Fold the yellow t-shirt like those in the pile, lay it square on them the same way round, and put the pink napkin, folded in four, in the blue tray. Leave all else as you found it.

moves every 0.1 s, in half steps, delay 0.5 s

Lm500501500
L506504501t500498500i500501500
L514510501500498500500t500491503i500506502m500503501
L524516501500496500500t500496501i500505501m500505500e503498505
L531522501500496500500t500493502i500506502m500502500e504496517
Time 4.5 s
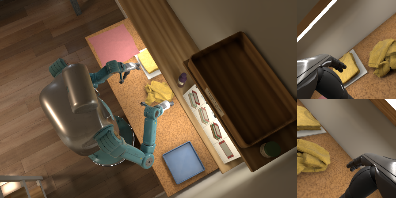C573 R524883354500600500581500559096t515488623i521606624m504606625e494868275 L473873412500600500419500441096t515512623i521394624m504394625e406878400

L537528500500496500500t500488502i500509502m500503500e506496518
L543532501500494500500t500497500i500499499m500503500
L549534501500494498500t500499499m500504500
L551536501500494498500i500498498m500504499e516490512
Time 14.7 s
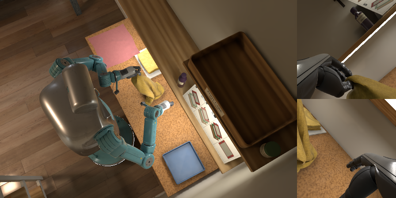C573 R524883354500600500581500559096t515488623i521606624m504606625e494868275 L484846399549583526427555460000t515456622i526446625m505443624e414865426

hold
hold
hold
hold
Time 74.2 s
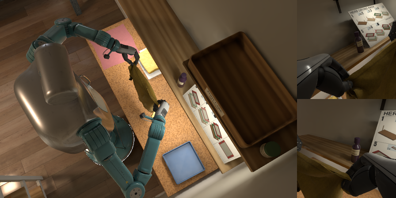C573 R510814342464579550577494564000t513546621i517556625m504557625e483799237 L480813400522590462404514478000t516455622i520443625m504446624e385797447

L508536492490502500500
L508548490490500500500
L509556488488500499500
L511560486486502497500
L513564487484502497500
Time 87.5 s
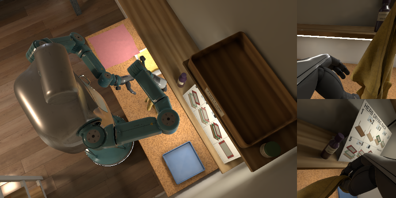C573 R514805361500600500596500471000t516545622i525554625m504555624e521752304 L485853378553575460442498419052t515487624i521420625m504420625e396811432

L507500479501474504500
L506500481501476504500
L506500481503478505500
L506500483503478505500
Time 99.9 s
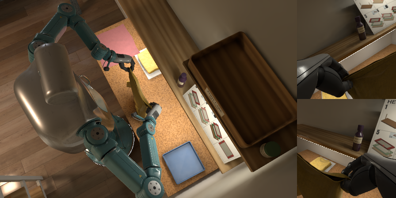C573 R502826341470584545582498557000t515546621i525553625m504555624e502761236 L474826395520594473408508461000t516455622i519441625m504446623e392779455

R513528505493512486500 L514530503511490498500
R515532505493512486500 L518530504511490498500
R517532506493512486500 L521530505511492498500
R519530506491510486500 L522532503511492498500e527516479
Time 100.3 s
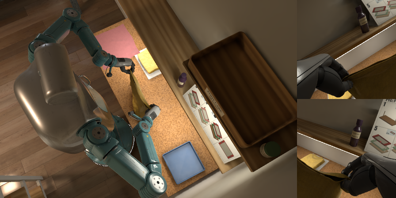C573 R503833340480588543587495550000t515546621i525553625m504555624e505766240 L474833396520596481412509453000t516455622i519441625m504446623e397784452

R523530509491510486500 L523532505513492497500
R524532511491510486500 L527530506513492497500
R524532511493510484500 L527532508511492496500
R525532510493510484500 L527532508511494496500
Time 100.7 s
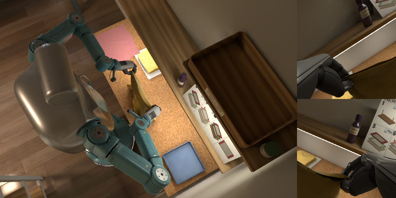C573 R506840341493592539590489542000t515546622i525553625m504555624e509770247 L477840397521597490415513448000t516455622i519441625m504446623e401789448

R525532510491508486500 L527532508511494496500
R524532511490506488500e508520539 L527532508511496496500
R526536512492504488500e506518538 L527536508509498496500
R530540515492502488500 L530540511509500496500
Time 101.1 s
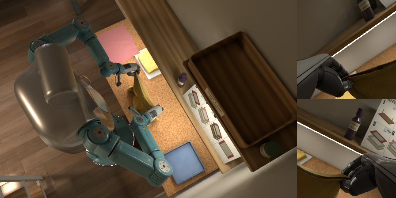C573 R511846343505594534591482537000t515546622i525554625m504555624e512777254 L482846398523597500419520445000t516455622i519441625m504446623e407793444

R531544515490502488500 L534542514509502496500
R533544516490500488500 L534544514509502496500e519510480
R535544516490500488500 L534546514509502496500
R533544518490500488500 L536544514509502496500
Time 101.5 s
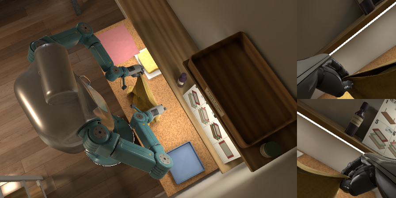C573 R517853345516595528591475533000t515546622i525554625m504555624e513782262 L488853400526596509421526444000t516455622i519441625m504446623e410797439

R531540517492502490500 L532542513507502497500
R528536514494502490500e496518536 L530536513507502497500
R522530511493500492500e497512530 L524530511505502497500
R519522508495500493500e497510522 L517522508505500497500
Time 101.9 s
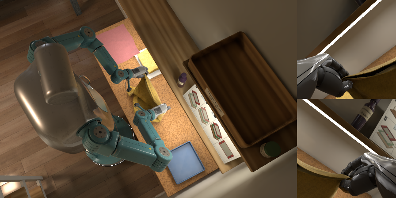C573 R524862348525594521589469534000t515546622i525554625m504555624e513787270 L495862403528595515422532446000t516455622i519441625m504446623e414800434

R509514504 L509512504502500498500
hold
hold
hold
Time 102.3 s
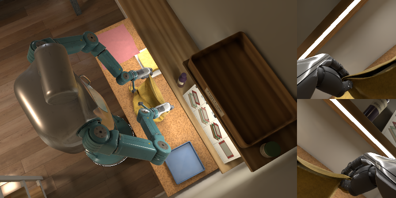C573 R531871351532593516586464535000t515546622i525554625m504555624e512792277 L502871406530593519422536449000t516455622i519441625m504446623e417803428

hold
hold
hold
hold
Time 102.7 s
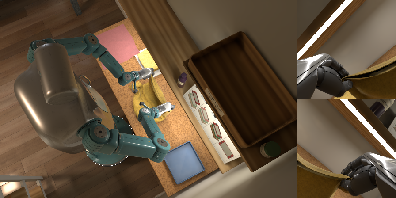C573 R532873352534593514585463536000t515546622i525554625m504555624e512794281 L504873407531593521422537450000t516455622i519441625m504446623e418804425

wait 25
R502498500e503502497 Le501502506
Re505506495 L500498500e502506509
Re508508493 Le502510511
Re508510493 Le499512512
Re508512492 Le499514512
Re508512492 Le501516513
Re508514490 Le501518515
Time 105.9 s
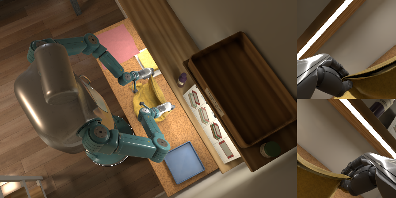C573 R533873352534593514585463536000t515546622i525554625m504555624e512794280 L504873407531593521422537450000t516455622i519441625m504446623e419804426

Re508518490 Le500520516
R500498500e509518488 Le502522517
Re511520488 L500498500e502524517
Re511522488 Le504526517
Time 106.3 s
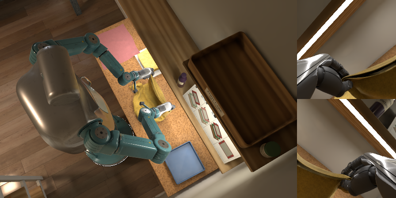C573 R533873352534593514585463536000t515546622i525554625m504555624e513796279 L504873407531593521422537450000t516455622i519441625m504446623e419806428

Re511522488 Le504526517
Re508524490 Le504526517
Re508524490 Le505526515
Re508524490 Le505526515
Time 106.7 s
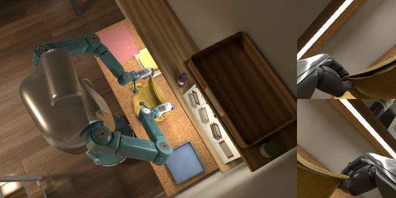C573 R533873352534593514586463536000t515546622i525554625m504555624e515800277 L504873407531593521422537450000t516455622i519441625m504446623e419811431

Re508524492 Le505526513
Re508522492 Le505526513
Re508522493 Le506526511
Re508522493 Le508524512
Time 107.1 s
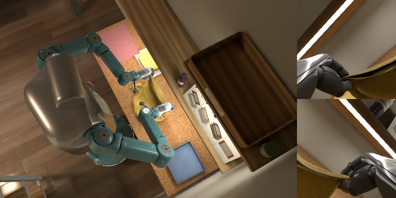C573 R533873352534593514585463536000t515546622i525554625m504555624e517805274 L504873407531593521422537450000t516455622i519441625m504446623e420816435

Re508524493 Le508524512
Re508524493 Le508526512
Re508524493 Le508526512
Re509524496 Le510526510
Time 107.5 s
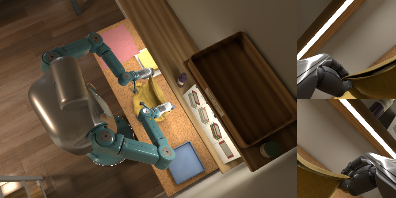C573 R533873352534593514585463536000t515546622i525554625m504555624e519810273 L504873407531593521422537450000t516455622i519441625m504446623e421822438

Re509524496 Le512526511
Re509526496 Le512526511
Re509526498 Le512526511
R500502500e509524498 Le512524509
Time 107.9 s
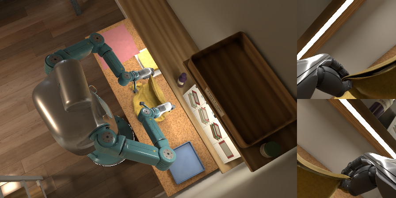C573 R533873352534593515586463536000t515546622i525554625m504555624e521814271 L504873407531593520422537450000t516455622i519441625m504446623e422827441

Re506518499 L500502500e509520506
Re504514499 Le507516506
Re504512499 Le507512504
Re504512501 Le505512503
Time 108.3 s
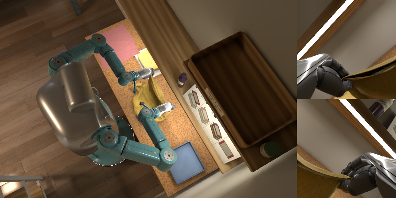C573 R533873352534593514586463536000t515546622i525554625m504555624e522820270 L504873407531593521422537450000t516455622i519441625m504446623e424832443

hold
R500502500e502506500 Le504506501
L500502498
hold
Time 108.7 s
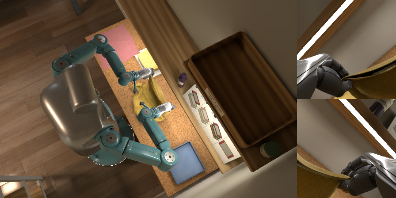C573 R533873352534593514586463536000t515546622i525554625m504555624e524824270 L504873407531593521422537450000t516455622i519441625m504446623e426837445

hold
hold
hold
hold
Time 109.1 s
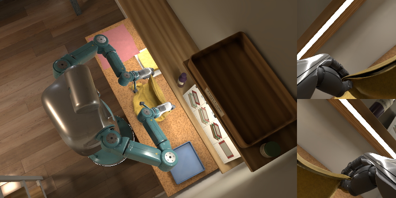C573 R533873352534593514585463536000t515546622i525554625m504555624e524825270 L504873407531593521422538450000t516455622i519441625m504446623e427838445

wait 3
R509508504 L509508506
R523518509500498500500 L520516511500502500500
R534528514500496500500 L531526515500504500500
R541532517500496500500 L539532517500504500500
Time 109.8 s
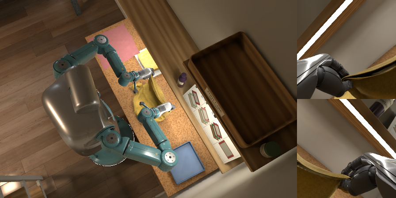C573 R533873352534593514586463536000t515546622i525554625m504555624e525826270 L504873407531593521422537450000t516455622i519441625m504446623e427839445

R547536521500494500500 L547538521500504500500
R551540521500494500500 L550542523498506498500e506504493
R552544522500494500500 L550542525498506498500
R552542522 L550540525
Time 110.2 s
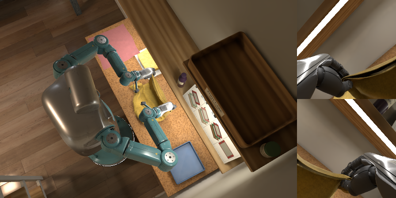C573 R535876353534593515585463537000t515546622i525554625m504555624e524826270 L507875409531593520421537451000t516455622i519441625m504446623e427839445

R549538521500496500500e504506517 L546540523500504500500
R543534520502494500500e504504517 L543536520500506500500
R535528516 L535528516
R526522510500498500500 L526520512
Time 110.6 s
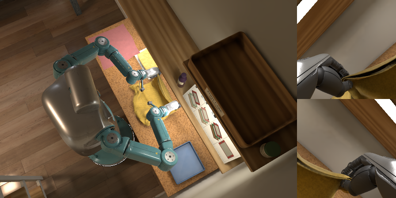C573 R546884358534593515584463540000t515546621i525554625m504555624e524828271 L517884413532593519420537453000t516455622i519441625m504446623e428841444

R515512505 L513510505
L503504503
hold
hold
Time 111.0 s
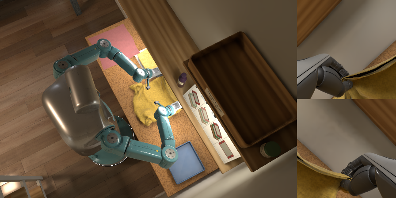C573 R555892362533593517582463543000t515546621i525554625m504555624e525830274 L526891418533593518418537456000t516455622i519441625m504446623e430843440

R500504500e495518495 L500504498500502500500e495516497
R500518502e483560484 L500518498e483566486
R500536500e476598478 L500536500e473610474
R500550498e472614479 L500552502e471628463
R502554498e469614485 L502556502e475624456
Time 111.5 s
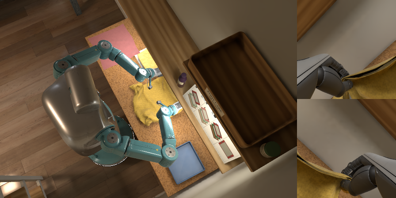C573 R558894363533593517582463543000t515546621i525554625m504555624e525831276 L529893419533593518418537456000t516455622i519441625m504446623e432844439

R500548500e472602490 L500548500e482606459
R500542500e473594494 L500542500e486594460
R500536500e470592495 L500536500e490590455
R500524500e469592499 L500526500e492584453
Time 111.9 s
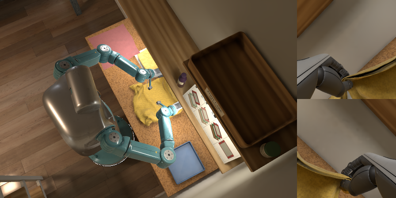C573 R558898364532593517582464544000t515546621i525554625m504555624e522842274 L529897418533593517418537457000t516455622i519441625m504446623e428856436

Re471566502 L500508500e495556458
L500498500e498524473
R500496500500500498500 Le498502489
R500502500
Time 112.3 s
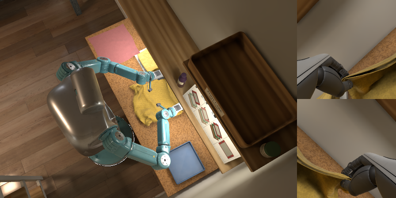C573 R558908363532593517582464544000t515546621i525554625m504555624e516864271 L529908419533593517418537457000t516455622i519441625m504446623e424879427

hold
R502502500 L502502500
R507502504500500502500 L507502504
R517504508499500504500 L517504508497500503500
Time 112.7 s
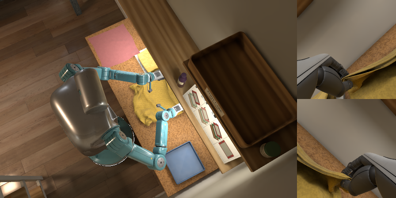C573 R558911363532593517582463543000t515546622i525554625m504555624e511877271 L529911419533593517418537457000t516455622i519441625m504446623e423891419

R526508512497500505500 L526508512497500505500
R534510514496500507500 L532510513496500507500
R538512515496500507500 L535512516496500507500
R541512517496500509500 L539512517496500509500
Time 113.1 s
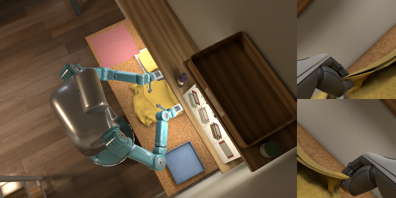C573 R558911363533593517582463544000t515546622i525554625m504555624e511877271 L529911419533593517418537457000t516455622i519441625m504446623e423891419

R543512518496500509500 L541512519496500509500e544460504
R541510517496500509500 L543510518494500509500e547452510
R540510515496500507500 L539510517494500507500e545450510
R536510514496500507500 L533510516496500507500e540452505
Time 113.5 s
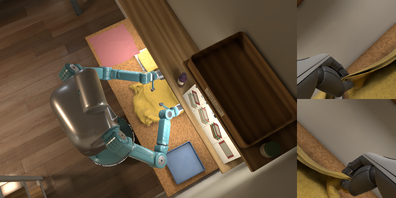C573 R563913365529594515583467544000t515546621i525554625m504555624e513877275 L534912421530594516417534456000t516455622i519441625m504446623e428888419

R530508511497500505500 L528508514497500505500e533458499
R521506509 L521506509497500503500e526468495
R511502505500500502500 L511504507e515484497
hold
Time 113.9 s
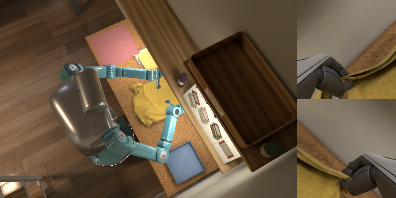C573 R571915369523597512585474545000t515546621i525554625m504555624e516876282 L542915425523596512415526455000t516455622i519441625m504446623e437880419

L500500500500500500500
hold
hold
hold
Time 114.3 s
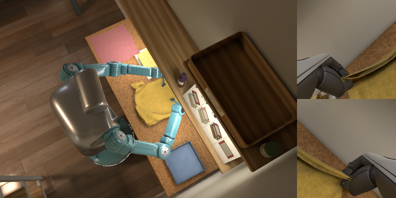C573 R578917371519598510586479546000t515546621i525554625m504555624e518874288 L548917427519598510414521454000t516455622i519441625m504446623e445871419

R504500501 L502500500
R505502503t502514494i495488495m500495498 L506500501t501486494i501516494m501501500
R507502504t501500500i496497498m500501500 L507500504t500500499i501506498m501497502e509486504
R507500504t500491503i497503500m500503501 L507500504t499509502i501500500m500494502e509482506
R509498504t501483503i499510500m500509501 L507500508t498516503i500494500m500490502e510484502
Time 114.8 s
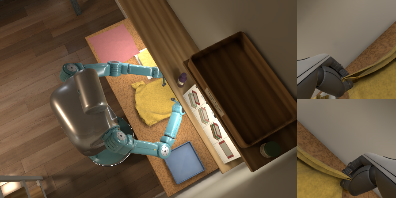C573 R578917372518598510586479546000t515546621i525554625m504555624e518874288 L548917428519598510414521454000t516455622i519441625m504446623e445870419

R509500506t501488502i498505500m500504500 L509498504t498513503i500496500m500495501e511484496
R509502504t501488501i498509500m500507500 L509502504t499511501i500492500m500493500e511484496
R507500506t500497500i499502500m500501500 L509500504t500502500i500498500m500499500e511486498
R507494504500500498500t500494500i500507500m500506500 L507494504500500498500t500505500i500494500m500494500e506490501
